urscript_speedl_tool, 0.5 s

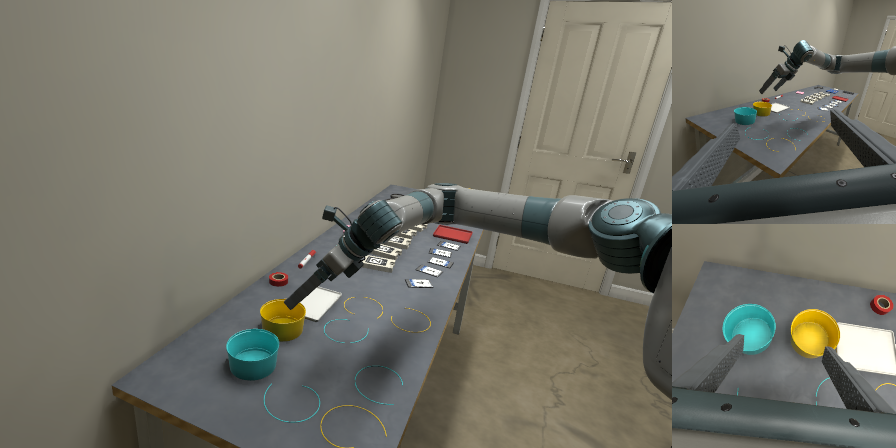R -41 496 861, -57 78 26, 41 0 91, 110. L 109 408 275, -13 7 99, 95 -27 15, 128. Camera 685, 2 36 93, 100 -6 0

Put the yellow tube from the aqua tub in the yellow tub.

halt
